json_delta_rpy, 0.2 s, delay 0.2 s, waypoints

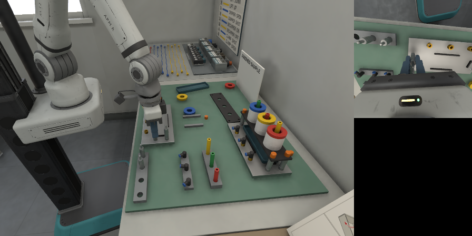R 339 -321 882, 0 1 -100, 9 100 1, 13. Base. Camera 260 -814 1302, 25 76 -59, 94 -33 -3

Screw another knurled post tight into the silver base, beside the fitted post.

{"arm": {"position": {"x": -0.1, "y": -0.1, "z": 0.7}, "rotation": {"roll": -0.1, "pitch": 0.4, "yaw": -26.2}, "grip": 0.19}, "base": {"forward": -0.5, "left": 0.0, "turn_left": 0.0}}
